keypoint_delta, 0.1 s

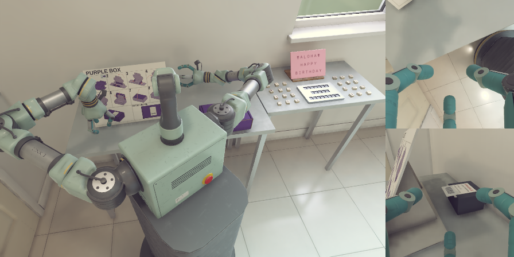R -91 764 1159, -97 9 24, 25 50 83, 80, tips 0 -48 147, 41 24 147, -42 24 147. L -414 733 738, -7 99 16, 97 3 24, 50, tips 0 33 146, 28 -16 146, -28 -16 146. Base. Camera 1724, -1 72 70, 100 2 0

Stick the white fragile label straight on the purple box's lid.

R487508503501502504498498496t500503500i498499500m502499500 L500500500504500501495500499t500500500i500500500m500500500 B500500500
